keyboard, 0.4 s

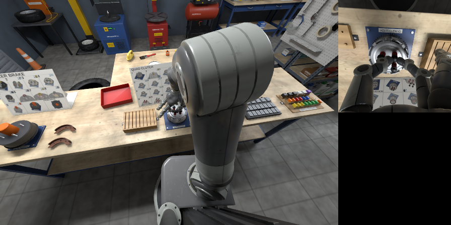R 40 617 456, 0 100 0, -99 0 -17, 8, tips 0 -17 176, 30 105 171, 0 14 177, -30 109 170. Camera 745, 0 82 58, 100 0 0

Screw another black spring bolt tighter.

> d1 w1 e47 x8 index 0 -4 2 ring 0 -4 1
